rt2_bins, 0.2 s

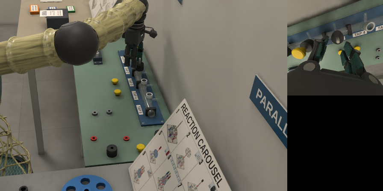R 718 69 109, 0 0 -100, -43 -90 0, 48. Camera 616 -1268 881, 9 81 -58, 100 -7 7

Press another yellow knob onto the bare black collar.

0 100 128 124 128 127 148 145
